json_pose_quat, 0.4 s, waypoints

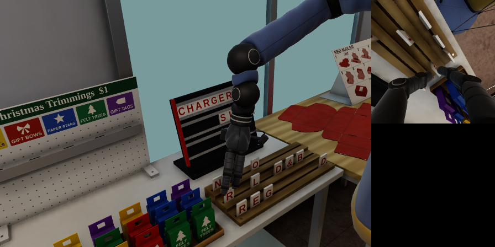R 553 -61 81, 3 24 -97, -63 76 17, 30, tips 0 -12 177, 15 19 178, -15 62 178. Camera 78 490 627, 69 -58 -43, -67 -74 -9
{"arm": {"position": [0.553, -0.061, 0.081], "rotation": [0.056, -0.327, 0.937, 0.108], "gripper": 0.030, "thumb": [0.000, -0.012, 0.177], "index": [0.015, 0.019, 0.178], "middle": [-0.015, 0.062, 0.178]}}

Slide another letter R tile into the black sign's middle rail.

{"arm": {"position": [0.552, -0.060, 0.052], "rotation": [0.059, -0.328, 0.937, 0.104], "index": [0.015, 0.018, 0.178]}}
